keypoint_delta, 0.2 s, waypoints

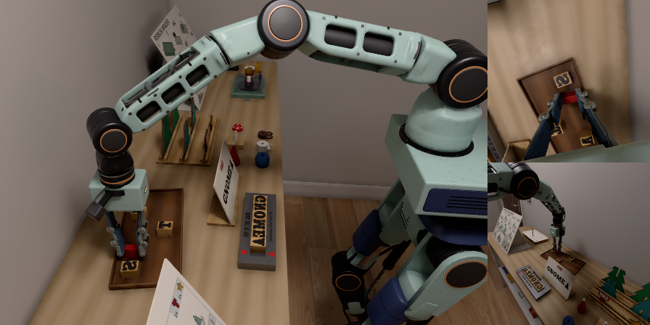R -220 643 607, 1 100 0, -100 1 0, 33. Base. Camera 1489, 2 57 82, 100 -3 0

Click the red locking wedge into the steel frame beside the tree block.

R506447501466500499532499500 B500500500
